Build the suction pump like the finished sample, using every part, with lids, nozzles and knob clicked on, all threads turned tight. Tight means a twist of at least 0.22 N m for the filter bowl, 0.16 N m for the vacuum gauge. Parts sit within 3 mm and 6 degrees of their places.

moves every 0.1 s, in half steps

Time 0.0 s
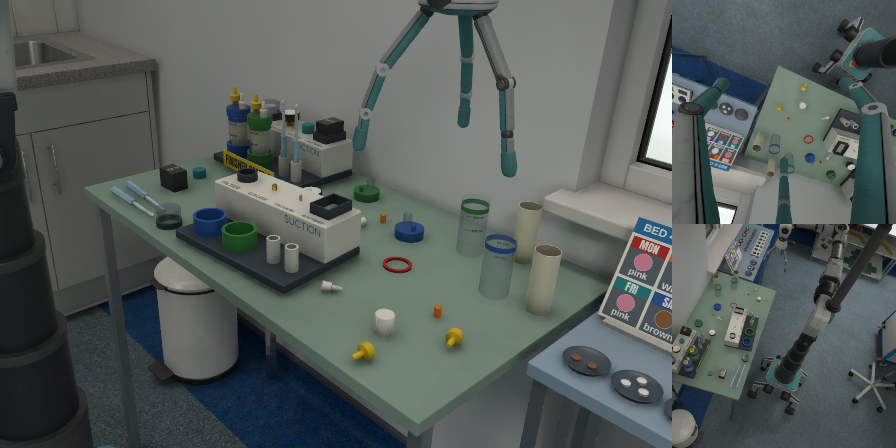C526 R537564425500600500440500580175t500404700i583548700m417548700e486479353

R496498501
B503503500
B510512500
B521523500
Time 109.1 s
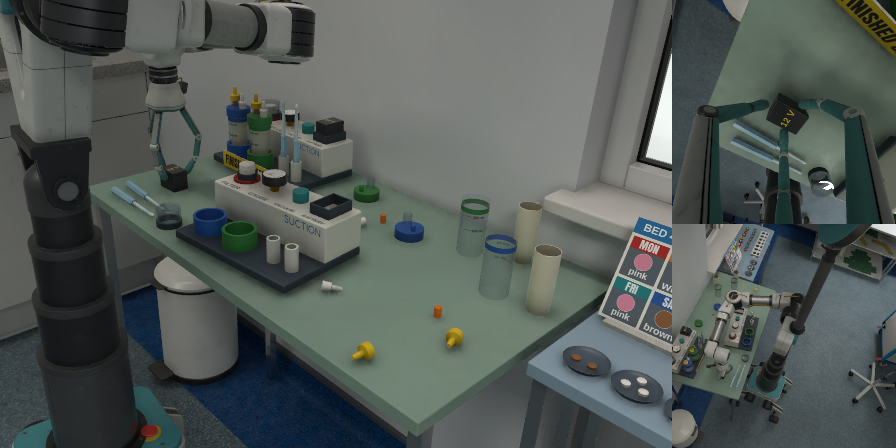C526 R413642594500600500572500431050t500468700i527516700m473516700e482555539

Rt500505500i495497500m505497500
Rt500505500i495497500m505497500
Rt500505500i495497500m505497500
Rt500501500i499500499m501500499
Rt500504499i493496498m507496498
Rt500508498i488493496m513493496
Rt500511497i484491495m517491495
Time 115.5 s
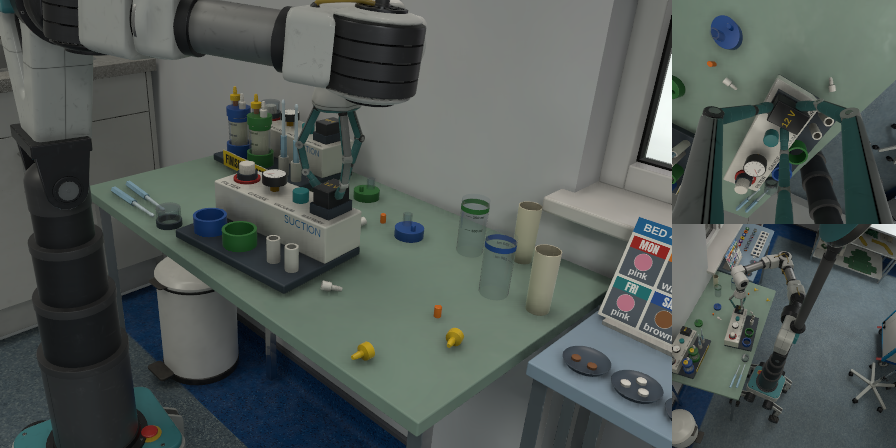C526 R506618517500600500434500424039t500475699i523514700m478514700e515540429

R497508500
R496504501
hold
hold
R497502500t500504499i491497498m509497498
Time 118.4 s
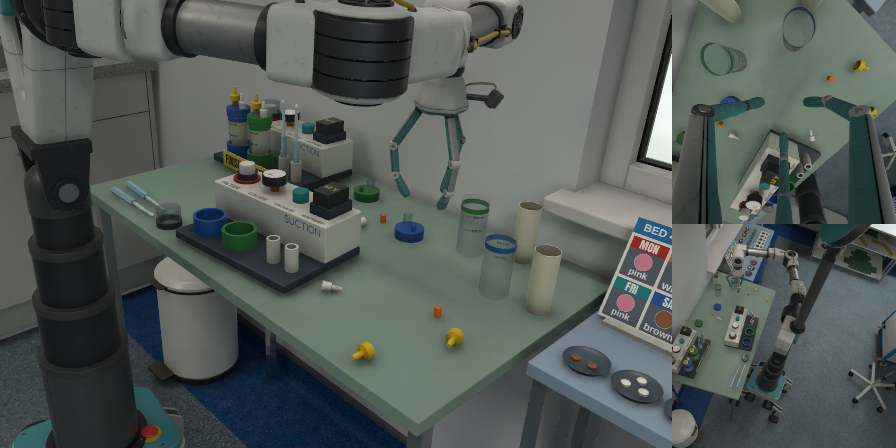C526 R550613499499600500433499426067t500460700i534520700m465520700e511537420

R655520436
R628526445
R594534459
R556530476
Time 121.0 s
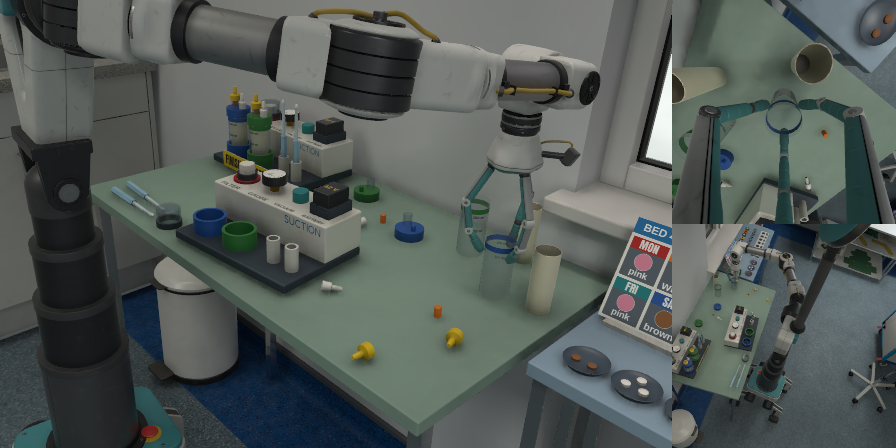C526 R576630488500600500432500427049t500469700i527516700m473516700e513543426

Rt500503499i496497499m504497499
Rt500509497i488492496m512492496
Rt500515495i480488493m520488493
Rt500518495i478488493m522487493
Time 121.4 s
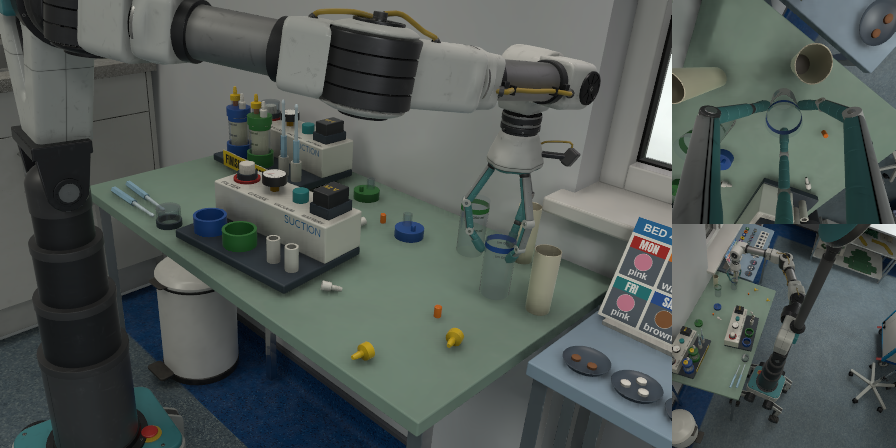C526 R576631488500600500432500427046t500470699i525515699m475515699e513543426

hold
Rt500516496
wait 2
R497462502
R497424502
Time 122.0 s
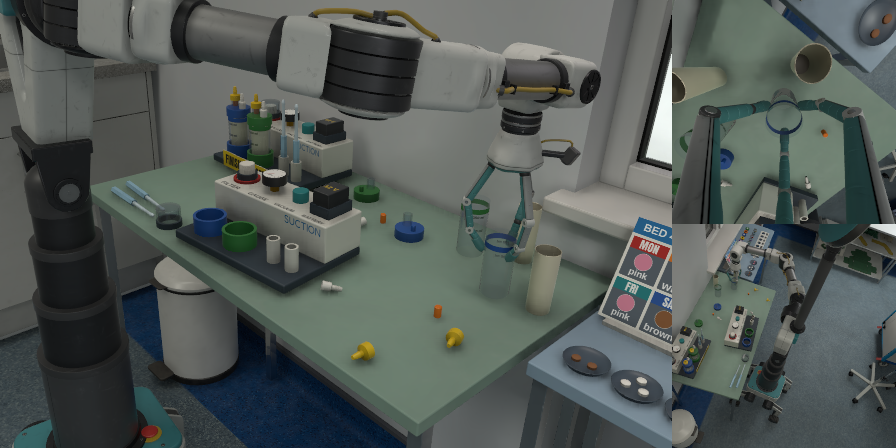C526 R576629488500600500432500427046t500471699i525515699m475516699e513543426

R495378503499498498500
R490348502500494500500
R471334508500474500500
R447338515500452500500
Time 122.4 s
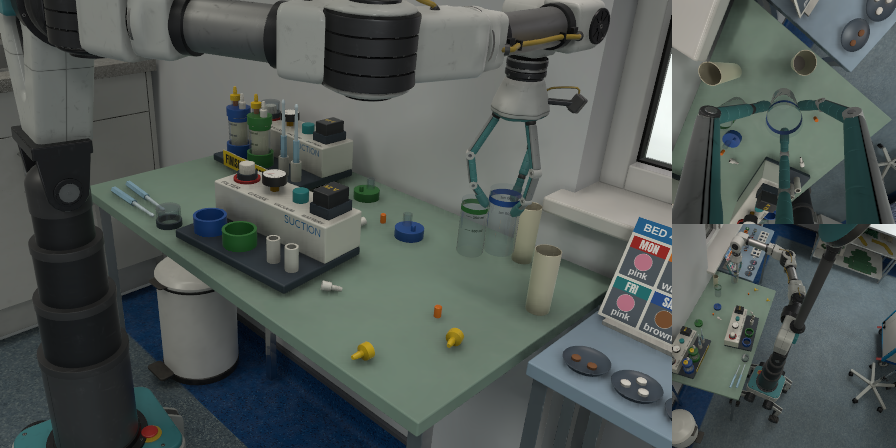C526 R574607489500600500436500423046t500471699i525515699m475516699e513537424

R412364527500430500500
R384396537498416501500e487470475
R365434540498408501500
R357464543498404501500
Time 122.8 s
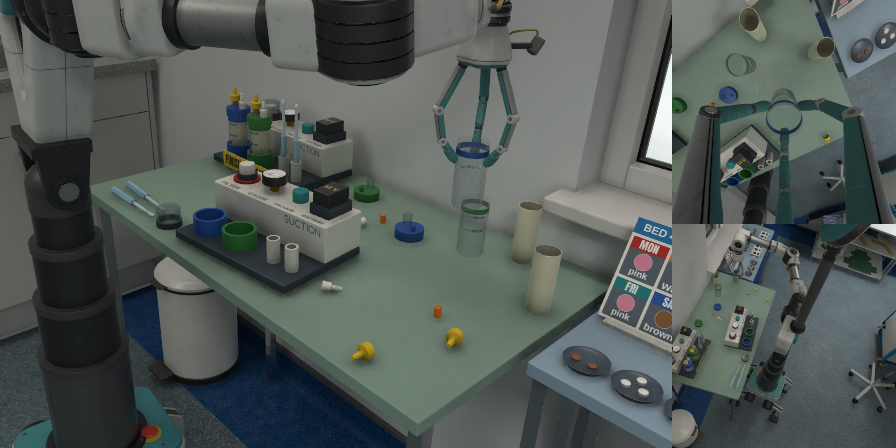C526 R558591494501600500475500403046t500471699i525515699m475516699e511532420

R356482545498404501500
R357492543498404501500m520486493
R362496543500404503500
R363496542501404502500
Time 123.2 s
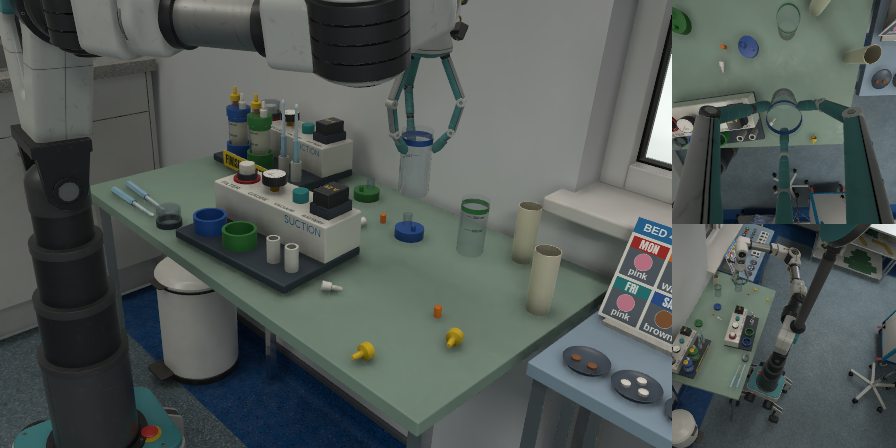C526 R536590501501600499526499403046t500471699i525515699m475515699e510531418

R366496542501404502500
R368496541501404502500e506494508
R368496541500404503500
R370496541500404503500
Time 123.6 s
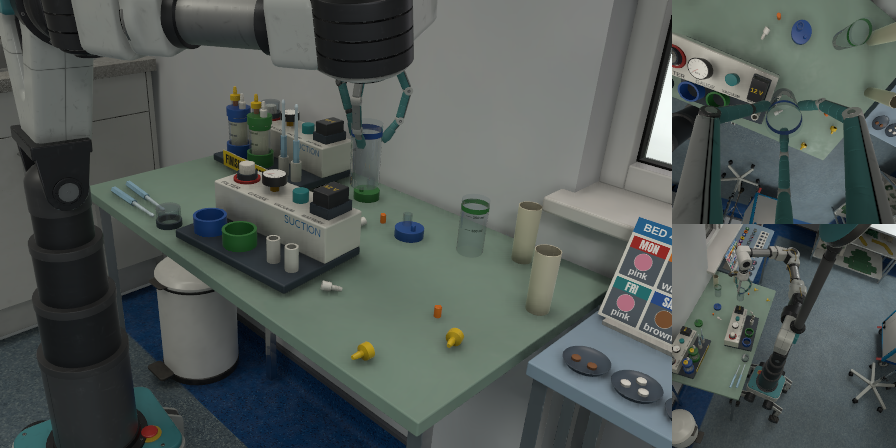C526 R516590508501600500570500429046t500471699i525515699m475515699e511531420

R369496540498404501500
R369496540500404500500
R368496541500404500500
R368496541501404502500
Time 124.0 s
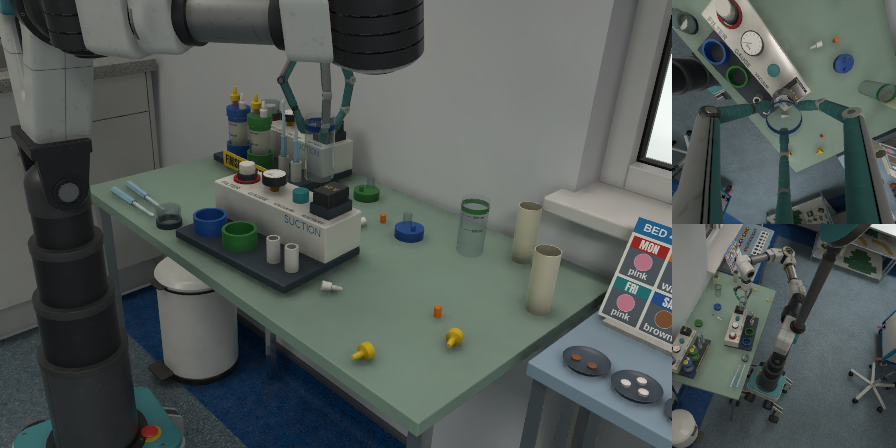C526 R499590513501600500594499467046t500471699i525515699m475515699e514530428

R364498543500404503500e527492577
R362498543500404503500
R356498545498404501500
R351502545498404501500
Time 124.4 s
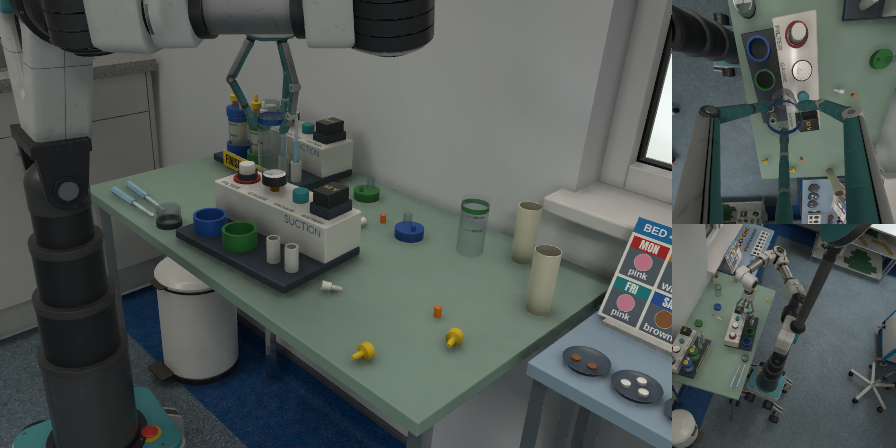C526 R476590521501600500597499524046t500471699i525515699m475515699e519529443

R348516547498404501500
R349536546501406502500e508510658
R368574541501420502500
R391606532501438502500
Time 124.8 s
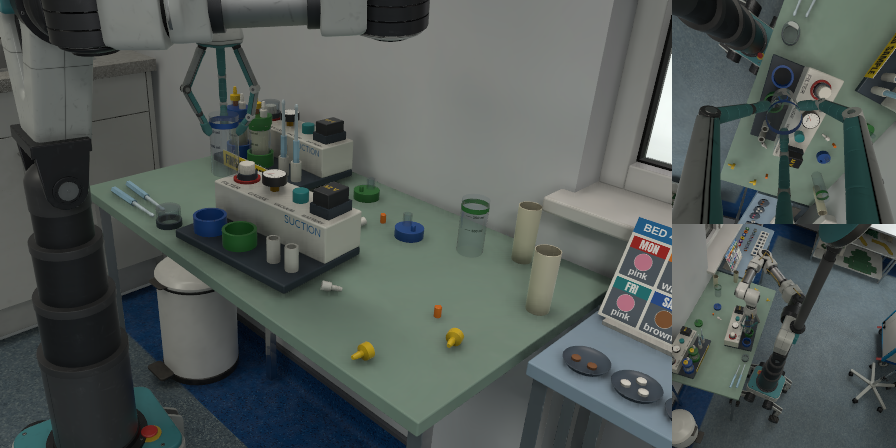C526 R454597528501600500575500566046t500471699i525515699m475515699e521529469

R428618519501460502500
R458608510
R480576502
R490546500
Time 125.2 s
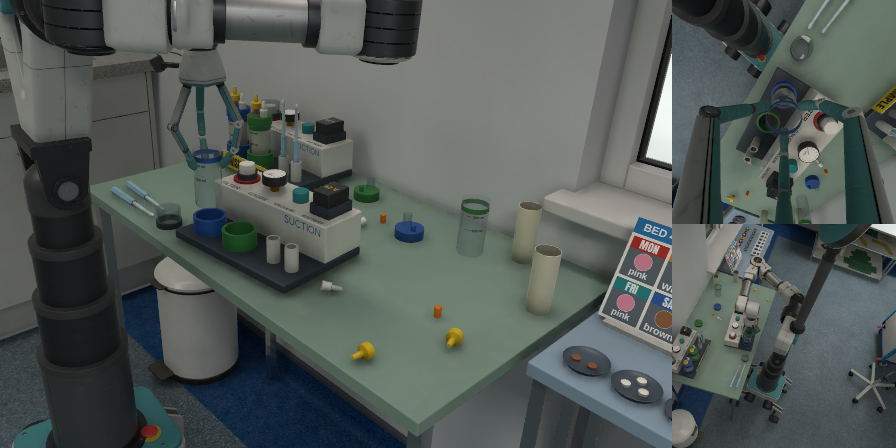C526 R447613530500600500566500575046t500471699i525515699m475515699e520540480

R496520501500500500500
hold
hold
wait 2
R497500500
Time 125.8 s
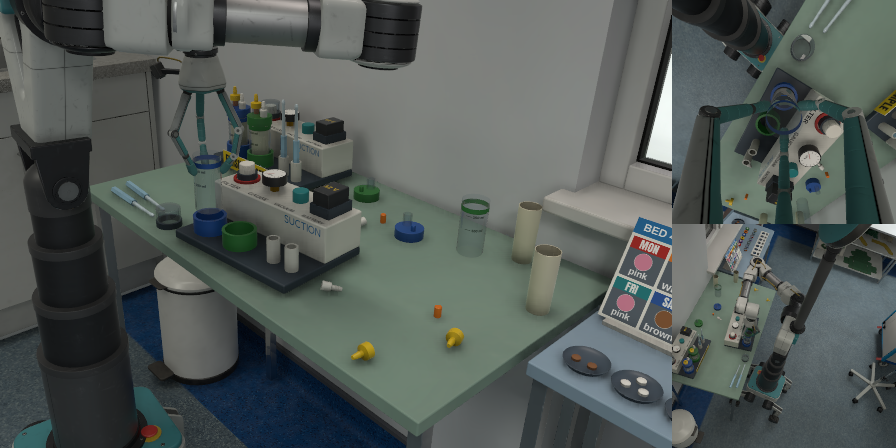C526 R447614530500600500566500575046t500471699i525515699m475515699e520542480

R496506501
R496510501502500499500
R494512499
R494512499500502497500
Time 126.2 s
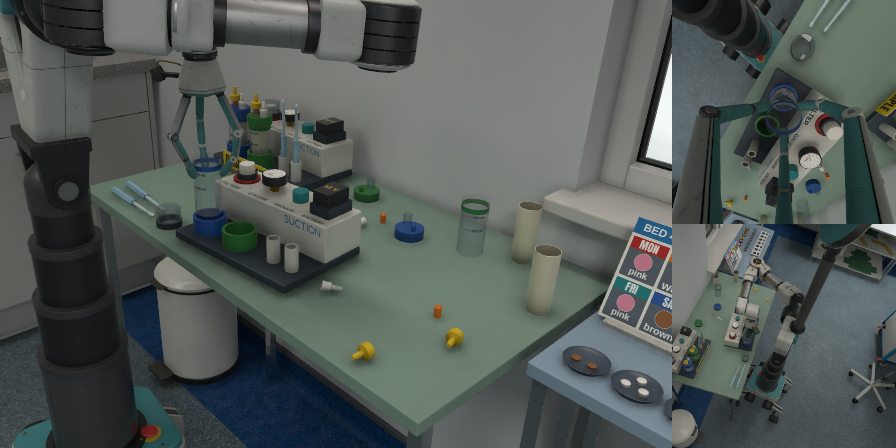C526 R447616530500600500566500575046t500471699i525515699m475515699e519543480

R496512501
R497512502t500515497i479487493m521487493
R498512501
R497512500
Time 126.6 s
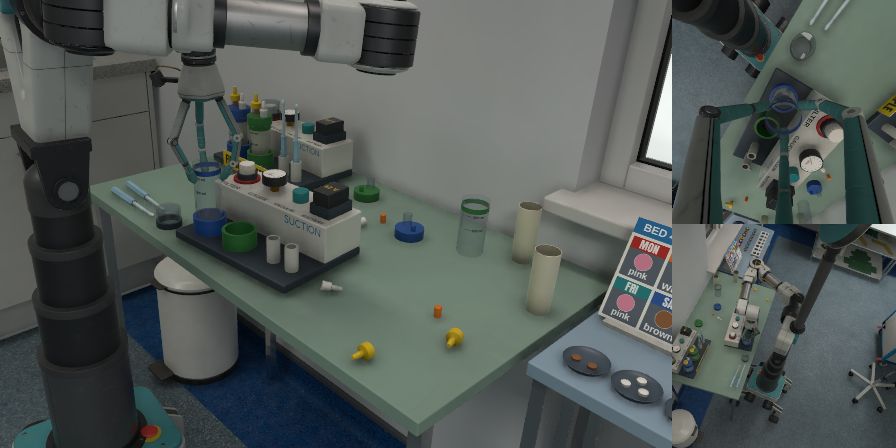C526 R447618530501600500566499575046t500470699i525514699m475515699e519544481

R497512500
R497512500
R497512500
R497514500
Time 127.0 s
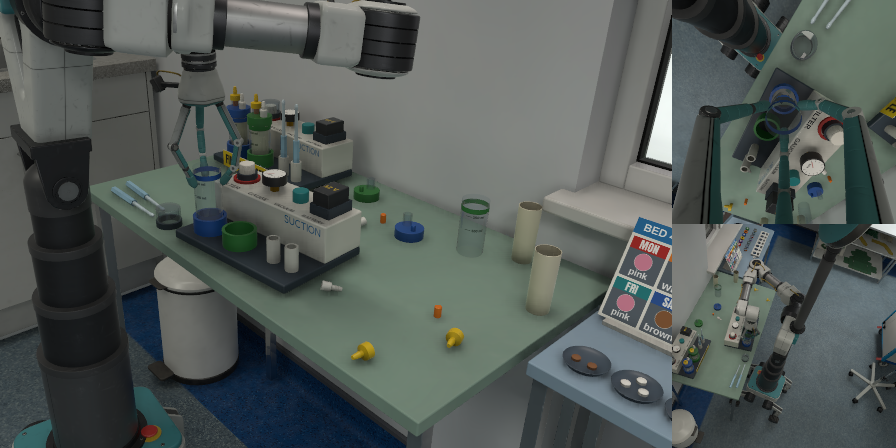C526 R447620530501600500566499575046t500470699i525514699m475515699e519545480

R497514500
R497512502
R497512502
R497512502
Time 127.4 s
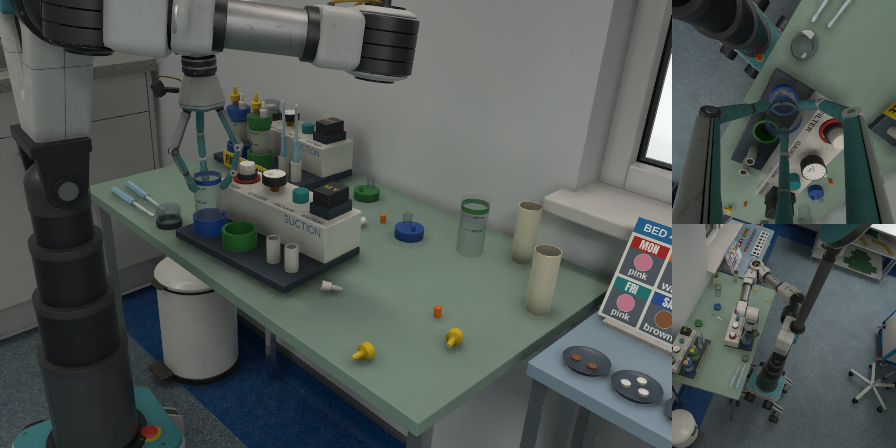C526 R447623530501600500566499575046t500470699i525514699m475515699e519547480

R497512500
R497512500
R497512500
R497510500
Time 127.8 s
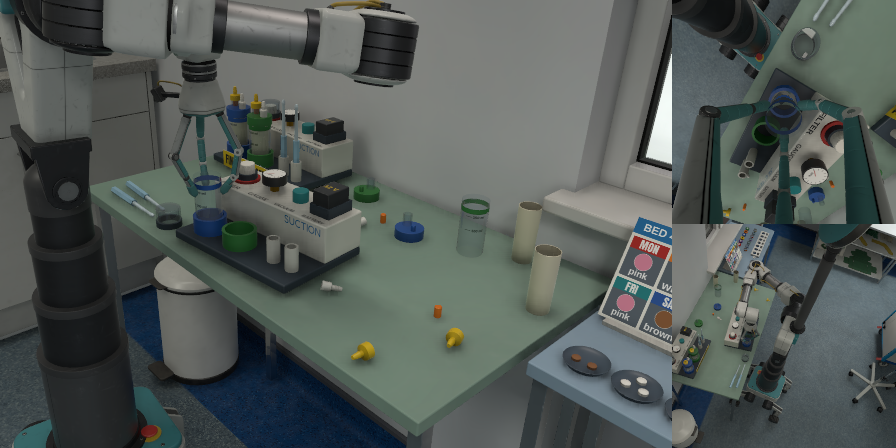C526 R447625530501600500566499575046t500470699i525514699m475515699e519548480

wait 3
Rt500508498i489494497m511493497
Rt500499500i500500501m500500501
Ri501500500m499500500
Rt500499500i501501500m499501500
Rt500498500i501501499m499501499
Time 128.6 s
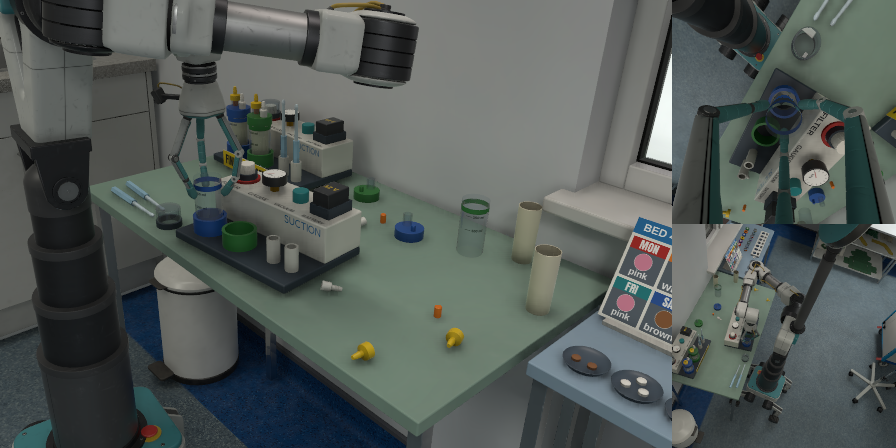C526 R447625529501600500566499575050t500468699i527516699m473516700e519549480

Rt500497500i502501500m498501500
R497500502t500494500i505503500m495503500
hold
hold
